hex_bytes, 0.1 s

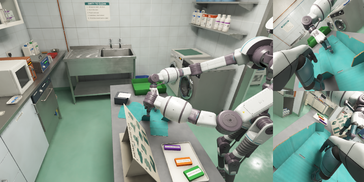R 175 822 1163, -1 100 0, -2 0 -100, 59, tips 20 5 153, 20 113 154, 9 54 91. L 89 748 988, -12 98 13, 3 14 -99, 33, tips 23 -21 137, 24 -94 138, 8 -54 93. Base. Camera 843, 0 50 87, 100 -1 0

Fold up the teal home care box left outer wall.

80080080080080080085D80080080080080080080080080086C9067B080F7FD7B1BAD800800800800800800800800800800800800
